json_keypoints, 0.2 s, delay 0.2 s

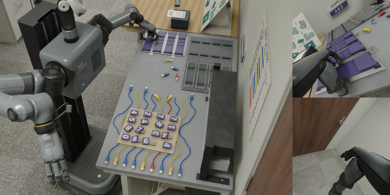R 359 -519 313, 0 0 -100, 71 -71 0, 96, tips 17 -13 122, 29 106 123, 6 107 125, -18 107 121. L 144 584 8, 5 -7 -100, -90 -43 -2, 25, tips 17 -18 108, 27 -75 109, 6 -45 64, -14 -43 57. Base. Camera 902 -933 1296, -31 61 -73, 89 45 -1
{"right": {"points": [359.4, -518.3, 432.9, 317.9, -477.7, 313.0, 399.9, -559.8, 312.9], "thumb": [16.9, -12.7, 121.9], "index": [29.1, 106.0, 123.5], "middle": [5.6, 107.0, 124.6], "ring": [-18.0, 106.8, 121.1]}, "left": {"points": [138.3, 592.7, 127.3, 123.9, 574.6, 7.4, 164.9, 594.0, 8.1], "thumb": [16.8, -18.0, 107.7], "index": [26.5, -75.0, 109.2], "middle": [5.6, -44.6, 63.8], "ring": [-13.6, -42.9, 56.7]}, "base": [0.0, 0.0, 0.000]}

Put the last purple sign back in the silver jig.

{"right": {"points": [359.4, -518.2, 433.0, 317.9, -477.6, 313.0, 399.9, -559.7, 313.0]}, "left": {"points": [138.2, 592.7, 128.7, 122.4, 574.0, 8.7, 166.2, 594.7, 9.5], "thumb": [16.8, -16.4, 107.7], "index": [26.6, -77.7, 109.3], "middle": [5.6, -44.7, 63.8], "ring": [-13.6, -42.0, 56.7]}, "base": [0.0, 0.1, 0.000]}
